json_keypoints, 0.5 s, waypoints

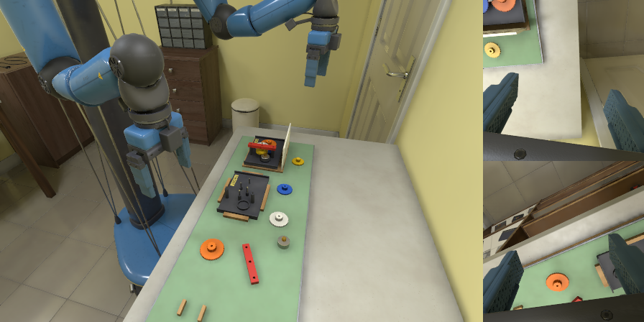R 449 -254 982, 0 0 -100, 0 100 0, 94. L 592 223 1063, 0 0 -100, 0 100 0, 94. Base. Camera 786 -513 1312, -42 68 -60, 86 51 -2
{"right": {"points": [448.6, -254.6, 1102.3, 449.1, -311.2, 982.2, 449.1, -197.2, 982.5]}, "left": {"points": [591.8, 222.4, 1183.2, 592.1, 279.9, 1063.4, 592.1, 165.9, 1063.0]}, "base": [0.0, 0.0, 0.000]}

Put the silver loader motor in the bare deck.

{"right": {"points": [452.5, -251.2, 1101.5, 452.5, -308.3, 981.5, 452.5, -194.3, 981.5]}, "left": {"points": [596.1, 226.2, 1180.1, 596.0, 283.2, 1060.1, 596.0, 169.2, 1060.1]}, "base": [41.9, 21.3, 0.167]}
